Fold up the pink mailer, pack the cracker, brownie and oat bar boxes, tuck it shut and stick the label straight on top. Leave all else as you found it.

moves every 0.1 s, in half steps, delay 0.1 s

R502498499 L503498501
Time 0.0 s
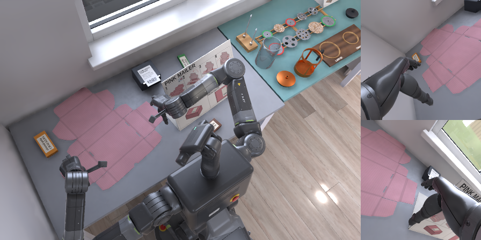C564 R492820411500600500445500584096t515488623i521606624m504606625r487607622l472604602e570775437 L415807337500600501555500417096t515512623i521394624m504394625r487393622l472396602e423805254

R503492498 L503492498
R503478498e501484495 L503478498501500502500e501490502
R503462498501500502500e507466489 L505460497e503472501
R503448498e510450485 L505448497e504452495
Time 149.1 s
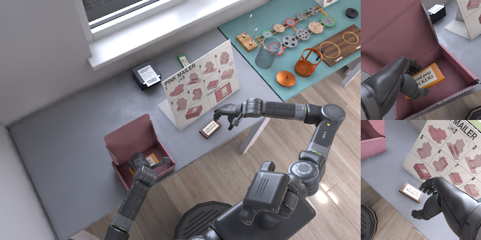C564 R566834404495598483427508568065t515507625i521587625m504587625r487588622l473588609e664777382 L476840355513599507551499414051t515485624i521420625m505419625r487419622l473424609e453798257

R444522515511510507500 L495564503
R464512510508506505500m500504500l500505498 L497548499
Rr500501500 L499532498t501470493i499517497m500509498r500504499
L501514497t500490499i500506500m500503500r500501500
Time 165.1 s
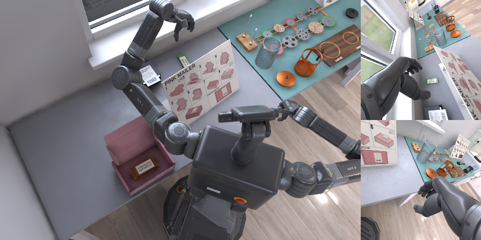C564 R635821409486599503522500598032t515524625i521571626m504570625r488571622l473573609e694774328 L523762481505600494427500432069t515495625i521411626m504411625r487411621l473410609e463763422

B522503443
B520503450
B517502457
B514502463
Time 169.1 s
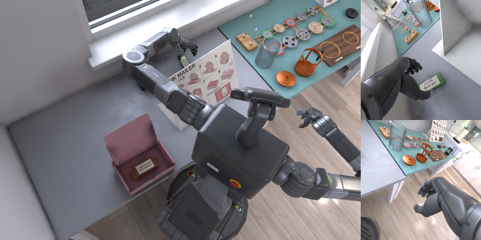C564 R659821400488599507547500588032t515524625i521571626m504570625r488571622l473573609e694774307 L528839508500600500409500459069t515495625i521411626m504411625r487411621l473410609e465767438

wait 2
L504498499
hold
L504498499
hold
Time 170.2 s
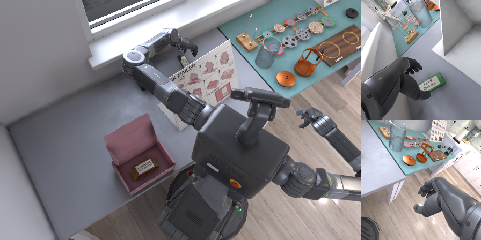C564 R659821400488599507547500588032t515524625i521571626m504570625r488571622l473573609e694774307 L528842508500600500409500459069t515495625i521411626m504411625r487411621l473410609e465768439

L500554500500502502500
L502548500e515520511
L502540498500502500500
L502526500
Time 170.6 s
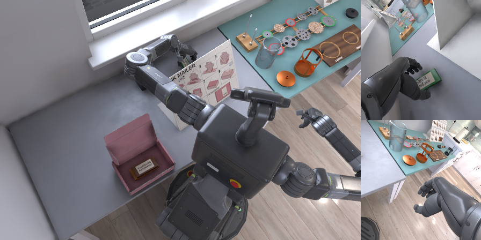C564 R659821400488599507547500588032t515524625i521571626m504570625r488571622l473573609e694774307 L528853508500600500408500460069t515495625i521411626m504411625r487411621l473410609e468772441

L502518498
hold
hold
hold
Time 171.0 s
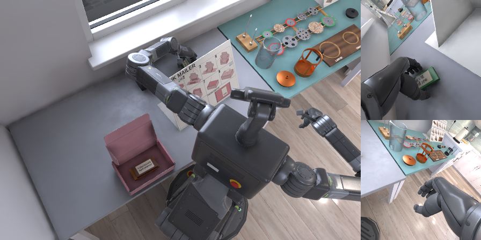C564 R659821400488599507547500588032t515524625i521571626m504570625r488571622l473573609e694774307 L528856508500600500408500460069t515495625i521411626m504411625r487411621l473410609e469774441

Lt500495500i500505500m500506500r500506500l500504500
Lt500490500i500510500m500511500r500512500l500510500
Lt500489500i500511500m500512500r500513500l499509500
Lt500490500i500511500m500512500r500512500l499506499
Lt500490500i500512500m500512500r500512500l499507499
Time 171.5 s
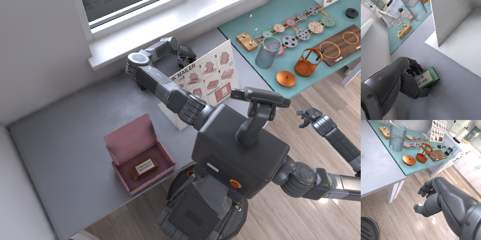C564 R659821400488599507547500588032t515524625i521571626m504570625r488571622l473573609e694774307 L528856508500600500408500460048t515485625i521421626m504423625r487423621l473421610e469774441

Lt500490500i500513500m500511500r500510500l500510500
Lt500494499i500502499m500500499r501500500l500505500
Lt501477494i499507497m500501498r500502500
Lt503462488i499513495m500505497r500502499
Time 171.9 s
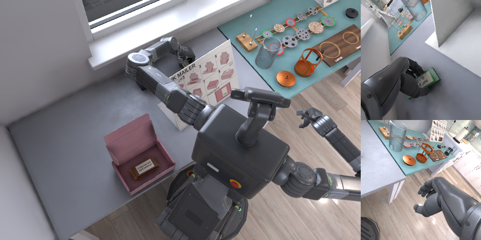C564 R659821400488599507547500588032t515524625i521571626m504570625r488571622l473573609e694774307 L528856508500600500408500460041t516484625i521428626m504428626r488429622l473429610e469774441

Lt502463487i499518495m500509497r500505499
L502488498t502463487i500523494m500514496r501507498l500502500
L502470498t501464488i500524494r501506498l500504500
L500448500
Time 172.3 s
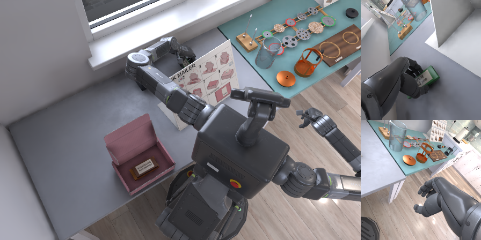C564 R659821400488599507547500588032t515524625i521571626m504570625r488571622l473573609e694774307 L528855508500600500408500460039t517480624i521426625m503427625r487428622l473429610e469774441

L500436500t501463487
L502430500
L504430497
L502442500
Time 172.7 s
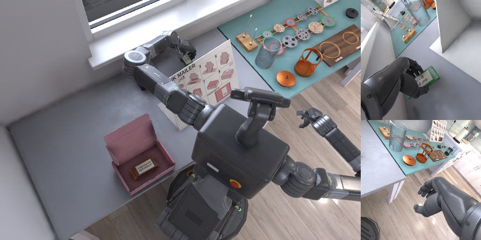C564 R659821400488599507547500588032t515524625i521571626m504570625r488571622l473573609e694774307 L528843508500600500408500460039t517481624i521427625m503427625r488429621l473432610e466769440

L502470500
hold
L502498498t500463487i499522494m501512497r500504499
hold
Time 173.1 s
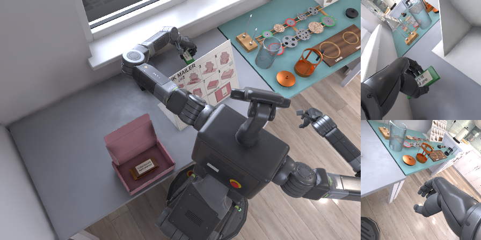C564 R659821400488599507547500588032t515524625i521571626m504570625r488571622l473573609e694774307 L528838508500600500408500460039t517481624i521427625m503427625r488429621l473432610e465766439

L502490498
L502454498
L502412498
L504386497
